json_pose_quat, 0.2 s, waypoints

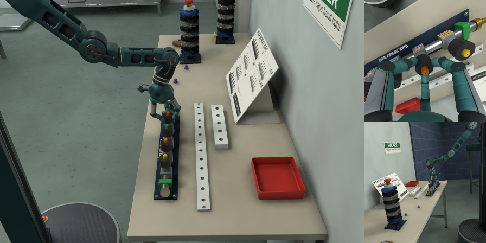R 530 -117 105, 21 3 -98, 96 18 21, 32, tips 0 -28 151, 20 11 152, -20 12 152. Base. Camera 143 -1209 895, 31 75 -58, 92 -40 -3
{"arm": {"position": [0.530, -0.117, 0.105], "rotation": [0.070, 0.634, 0.766, 0.081], "gripper": 0.032, "thumb": [0.000, -0.028, 0.151], "index": [0.020, 0.011, 0.152], "middle": [-0.020, 0.012, 0.152]}, "base": [0.000, 0.000, 0.000]}

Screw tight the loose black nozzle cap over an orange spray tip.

{"arm": {"position": [0.526, -0.117, 0.106], "rotation": [0.073, 0.697, 0.709, 0.075], "gripper": 0.018, "thumb": [0.000, -0.014, 0.146], "index": [-0.002, 0.002, 0.140], "middle": [0.002, 0.002, 0.140]}}
